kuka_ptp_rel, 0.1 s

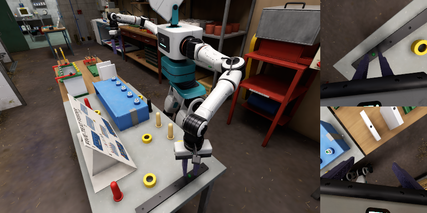R joints 138 75 -122 100 -76 103 53, 400 -440 275, 0 0 -100, -50 -87 0, 128. L joints 91 92 -111 67 -82 72 48, 308 693 41, 0 0 -100, 96 -28 0, 32. Torso joints 358. Base. Camera 529 1015 643, -26 -78 -57, -94 34 -4

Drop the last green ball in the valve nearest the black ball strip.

L: PTP_REL {A1 -0.47, A2 -0.28, A3 -0.38, A4 -0.31, A5 0.49, A6 -0.72, A7 -0.16}
